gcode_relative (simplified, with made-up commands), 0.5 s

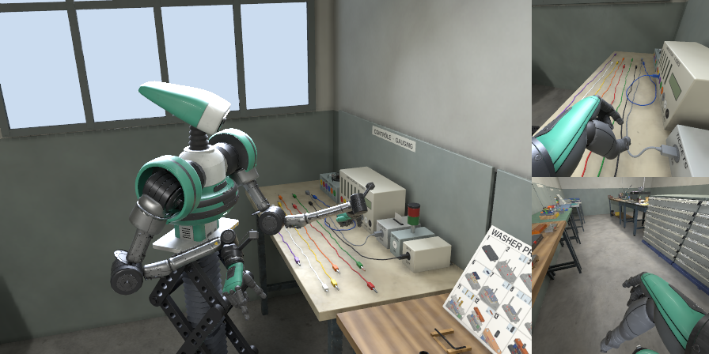R 277 -196 91, 60 0 -80, -1 -100 -1, 72, tips 15 -12 123, 15 106 124, 6 43 74, -10 40 66, -22 39 60. L 437 428 119, 22 55 -81, 92 -40 -3, 13, tips 15 -27 124, 15 -67 126, 6 -44 74, -10 -41 66, -21 -39 60. Base. Camera 790 -1221 850, -39 87 -30, 92 39 -5

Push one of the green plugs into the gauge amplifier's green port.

T1 G91 G1 X0.0 Y0.0 Z0.0 A0.0 B0.0 C0.0 S71.5
T2 G91 G1 X-0.3 Y0.1 Z0.2 A0.0 B0.0 C0.0 S13.2
M100 (base) 0.0 -0.1 1.7
